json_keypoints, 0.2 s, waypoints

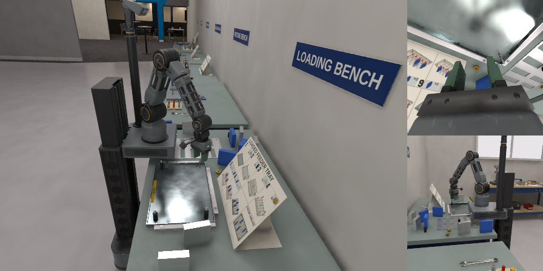R 319 -230 153, 0 -1 -100, -63 78 0, 44. Base. Camera 254 -1161 779, 7 88 -47, 100 -6 4
{"arm": {"points": [319.6, -229.3, 273.2, 339.5, -255.1, 153.3, 299.0, -205.1, 153.1]}, "base": [0.0, 0.0, 0.000]}

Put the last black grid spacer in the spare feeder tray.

{"arm": {"points": [356.9, -176.2, 279.1, 378.5, -199.8, 159.0, 332.2, -155.2, 159.2]}}
